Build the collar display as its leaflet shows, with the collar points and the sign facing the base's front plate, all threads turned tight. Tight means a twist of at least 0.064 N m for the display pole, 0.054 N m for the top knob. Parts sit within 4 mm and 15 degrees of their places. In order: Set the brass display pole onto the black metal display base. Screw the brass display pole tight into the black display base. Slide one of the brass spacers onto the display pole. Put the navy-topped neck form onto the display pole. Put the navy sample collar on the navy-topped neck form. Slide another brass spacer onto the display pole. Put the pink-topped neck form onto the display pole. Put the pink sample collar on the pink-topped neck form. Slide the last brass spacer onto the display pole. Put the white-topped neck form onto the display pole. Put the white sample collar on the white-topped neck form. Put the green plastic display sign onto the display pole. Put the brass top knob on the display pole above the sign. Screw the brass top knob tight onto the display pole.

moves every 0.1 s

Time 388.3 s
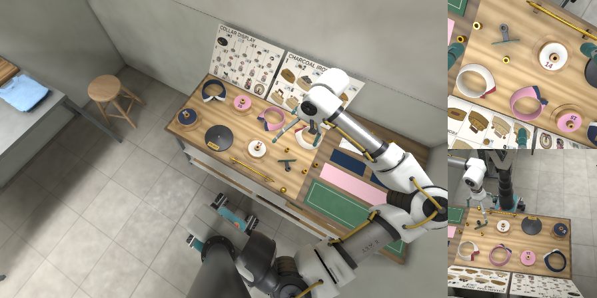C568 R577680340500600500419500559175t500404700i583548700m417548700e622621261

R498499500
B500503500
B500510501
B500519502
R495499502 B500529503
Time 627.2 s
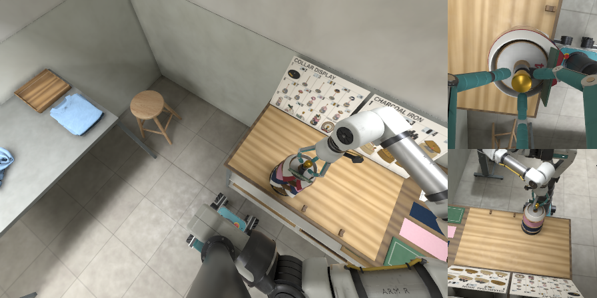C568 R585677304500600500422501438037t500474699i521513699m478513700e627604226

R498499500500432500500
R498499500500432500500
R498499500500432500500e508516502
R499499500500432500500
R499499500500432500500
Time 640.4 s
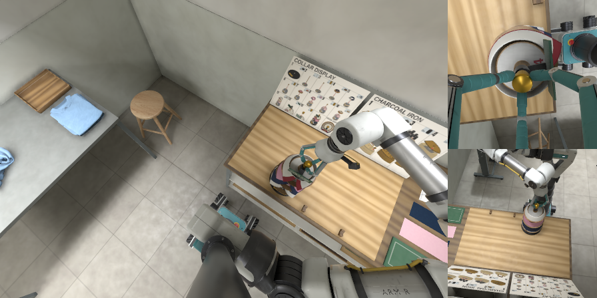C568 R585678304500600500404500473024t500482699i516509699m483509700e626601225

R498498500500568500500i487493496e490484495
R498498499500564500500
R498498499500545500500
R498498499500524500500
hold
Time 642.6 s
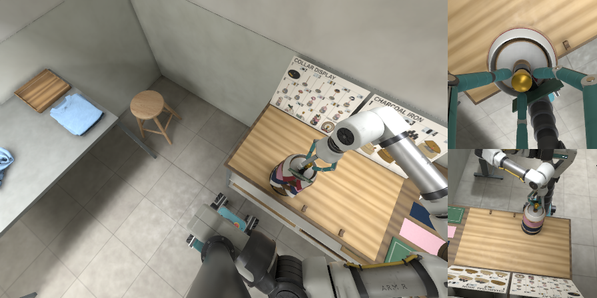C568 R585678304500600500488500401037t500475699i521512699m478512700e630610227

R498499500500434500500
R499499500500434500500
R499499500501434500500e506515501
R499499500501435500500
R498499500500435500500
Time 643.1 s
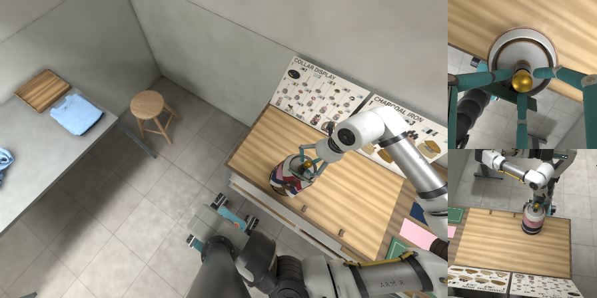C568 R585678304499600501582501443037t500475699i521512699m478512700e632615229

R498499500500434500500e505514503
R498499500500434500500
R498499500500434500500
R499499499500434499500e504512502
R498499500500434500500
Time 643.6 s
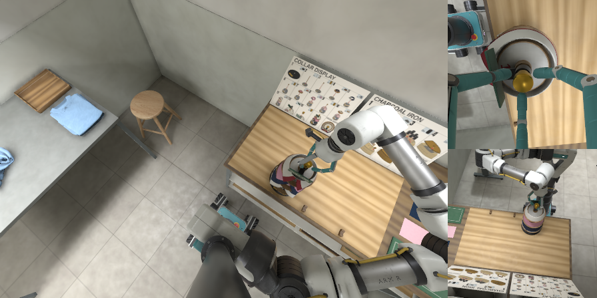C568 R585678304500600500592500538037t500475699i521512699m478512700e634621232

R498499500500434500500
R498499500500434500500e503511502
R499499500500435500500
R498498499500435500500
R498499499500434500500e503512502
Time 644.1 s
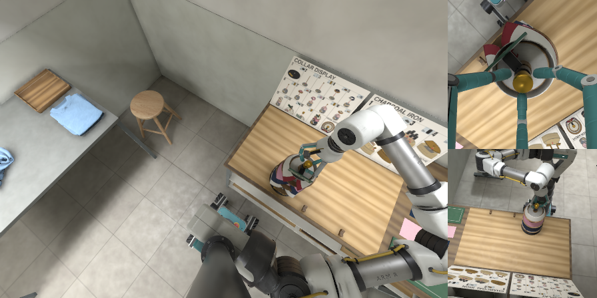C568 R585678304499600499529501596037t500475699i521512699m478512700e635625234

R498499500500437500500
R498499500500456499500
R498499500500477499500
hold
hold
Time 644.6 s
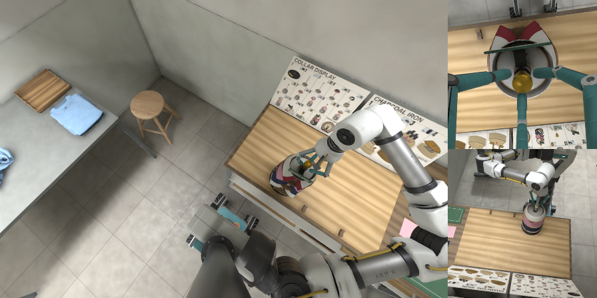C568 R585678304500600500470501596037t500475699i521512699m478512700e635628235

hold
Rt500502500i498499500m504499499
Rt500504500i496498500m505497499
hold
Rt500504500i496498500m504498500
Rt500504500i496498500m499501500
Ri496498500
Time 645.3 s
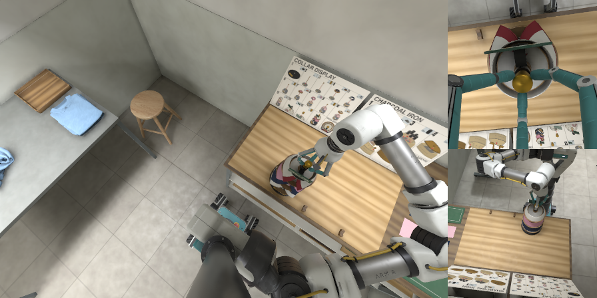C568 R585678304500600499471501596027t500481699i517510700m481511699e635628235

Rt500501500i497498499m504498499
Rt500505498i492495497m510494497
R499499500500504500500t500504498i493496497m508495498
R498499500500522500500t500506498i492495497m508495498
R498499499500542500500t500507498i490494496m509495497e500494493
R498499499500557500500m510494497
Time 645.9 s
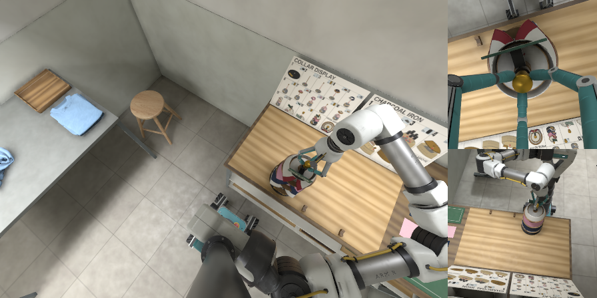C568 R585678304500600499484501599025t500481699i516509699m483510699e635627235

R499499500500563500500e499489491
R499499500500565500500t500507498i489493496m511493497
R499499499500565500500t500509498i487492496m512492496
R498499499500565500500t500510497i485492495m513492496e499491492
R498499499500565500500t500511497i484492494m514491495
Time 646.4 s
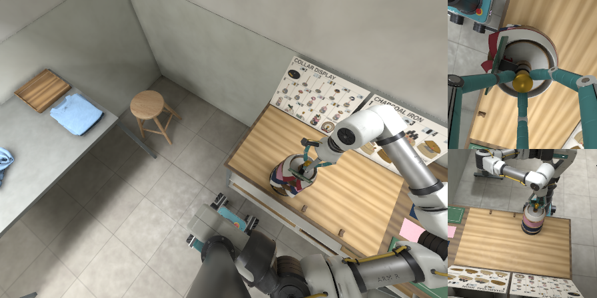C568 R585678304499600499577501564024t500482699i517509699m484510699e634623232

R498499499500565500500
R498499499501565500500i484491494m513491495e499492491
R499499499500565500500
R498499499500565500500e497488492
R498499499500565500500
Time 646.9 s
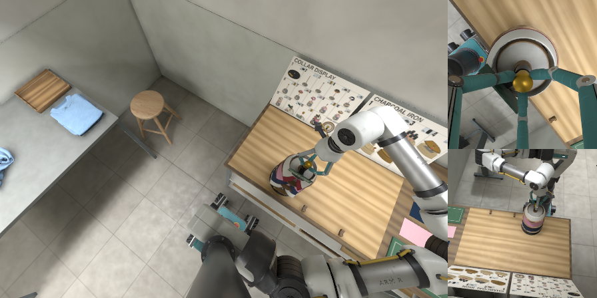C568 R585678304499600500598501481024t500482699i517508699m484510699e633618230

R498498499500564499500
R498499499500564500500e497490493
R498499499500565500500
R498498499500565500500
R498499499500563500500e495488494
